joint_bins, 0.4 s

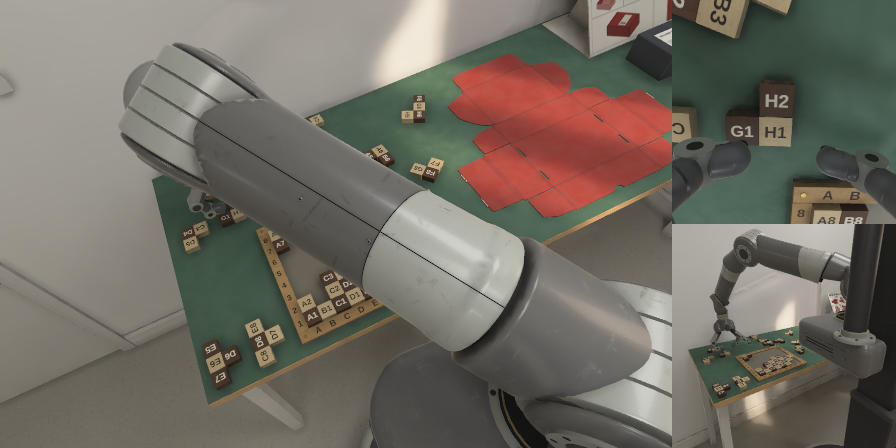R joints -42 68 -28 68 15 62 78, 669 297 47, -1 -3 -100, 9 -100 3, 47, tips 0 -36 158, 30 124 157, 0 34 160, -30 125 157. Torso joints 818. Base. Camera 43 188 775, 55 -9 -83, -33 -94 -12

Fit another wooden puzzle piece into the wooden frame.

134 142 127 102 123 141 129 78 128 128 128 128 128 128 128 128 128 128 128 128 128 128 128 128
